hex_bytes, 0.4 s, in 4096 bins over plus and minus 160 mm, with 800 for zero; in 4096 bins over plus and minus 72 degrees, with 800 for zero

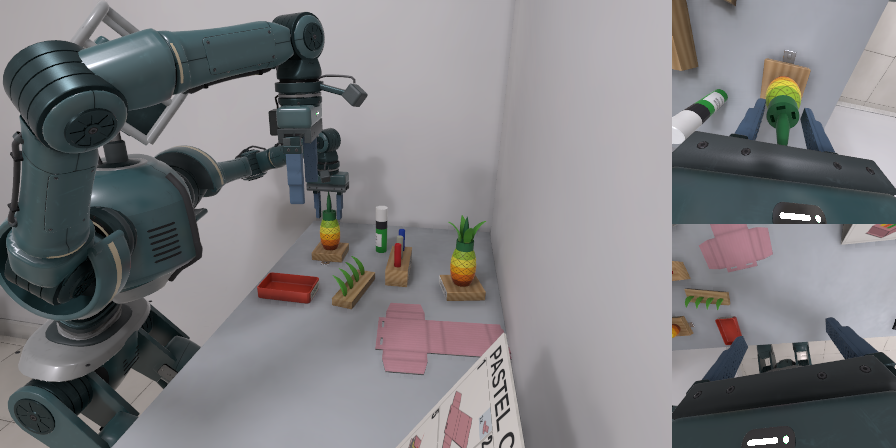R -53 177 648, 0 100 0, -11 0 -99, 110. L -31 407 1160, 0 100 0, -96 0 27, 51. Base. Camera 535, -1 35 94, 100 3 0

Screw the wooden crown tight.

8008008008008008000008007FC7FA7FE7FF2CA8A4800800800
